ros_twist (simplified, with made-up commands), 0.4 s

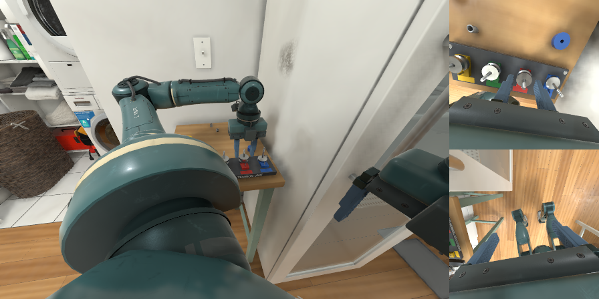R 283 56 167, 0 0 -100, 0 -100 0, 110. L 303 422 64, 0 0 -100, 96 -30 0, 43. Base. Head 65 36. Camera 67 79 378, 34 73 -59, 90 -43 0

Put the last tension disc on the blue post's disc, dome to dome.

right_twist: {linear: {x: 0.000, y: 0.000, z: 0.000}, angular: {x: 0.00, y: 0.00, z: 0.00}}
right_gripper: {position: 0.110}
left_twist: {linear: {x: 0.045, y: 0.091, z: 0.093}, angular: {x: 0.09, y: -0.04, z: -0.10}}
left_gripper: {position: 0.043}
cmd_vel: {linear: {x: 0.000, y: 0.000}, angular: {z: 0.000}}
head: {pan: 0.00, tilt: 0.00}
